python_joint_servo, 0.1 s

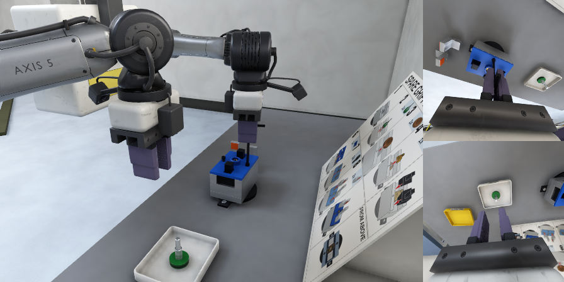R joints 92 67 -82 111 94 -99 44, 463 -367 185, 0 0 -100, -1 100 0, 22. L joints 88 -3 -82 72 85 -97 -93, 531 -118 145, 0 0 -100, 23 -97 0, 5. Torso joints 285. Base. Camera 701 -684 390, -38 83 -40, 91 41 -2
right.servo_j([1.605, 1.178, -1.424, 1.946, 1.647, -1.737, 0.764])
right.gripper.move(0.022)
left.servo_j([1.530, -0.050, -1.435, 1.252, 1.490, -1.688, -1.618])
left.gripper.move(0.005)
torso.move(0.285)
base.move(0.000, 0.000, 0.000)

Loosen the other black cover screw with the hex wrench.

left.servo_j([1.523, -0.052, -1.433, 1.253, 1.483, -1.688, -1.521])
left.gripper.move(0.000)
